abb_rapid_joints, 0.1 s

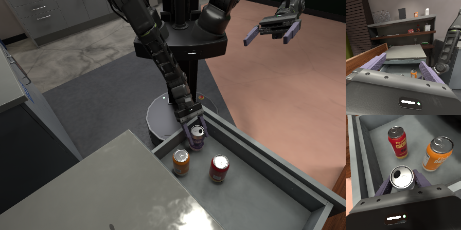R joints -15 69 4 110 15 -34 142, 529 85 82, 56 34 -75, 52 -85 0, 65. L joints -28 -24 -86 144 63 60 8, 389 286 438, 81 -58 -7, -57 -75 -33, 110. Torso joints 535. Camera 967 33 729, -66 -7 -75, -5 100 -5
T_ROB_R: MoveAbsJ [-14.8,68.8,4.1,110.5,15.2,-34.4,142.0], vmax, fine, tool0;
T_ROB_R: g_MoveTo 65.0;
T_ROB_L: MoveAbsJ [-28.3,-23.6,-86.5,144.3,63.4,60.4,7.9], vmax, fine, tool0;
T_ROB_L: g_MoveTo 110.0;
Set_torso [535.2];

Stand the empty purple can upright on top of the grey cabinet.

T_ROB_R: MoveAbsJ [-16.5,63.3,3.9,113.1,19.6,-32.3,140.8], vmax, fine, tool0;
T_ROB_R: g_MoveTo 60.7;
T_ROB_L: MoveAbsJ [-28.4,-23.6,-86.5,144.3,63.4,60.4,7.9], vmax, fine, tool0;
